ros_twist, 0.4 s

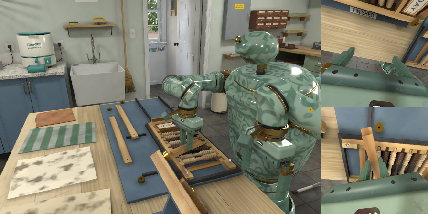R 469 60 970, 0 0 -100, 31 -95 1, 23. L 415 378 1040, 0 0 -100, 0 -100 0, 110. Base. Camera 803 748 1420, -30 -88 -37, -94 33 -1

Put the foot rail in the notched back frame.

right_twist: {linear: {x: -0.095, y: 0.082, z: -0.002}, angular: {x: 0.01, y: 0.01, z: -0.63}}
right_gripper: {position: 0.013}
left_twist: {linear: {x: 0.000, y: 0.000, z: 0.000}, angular: {x: 0.00, y: 0.00, z: 0.00}}
left_gripper: {position: 0.110}
cmd_vel: {linear: {x: 0.000, y: 0.000}, angular: {z: 0.000}}
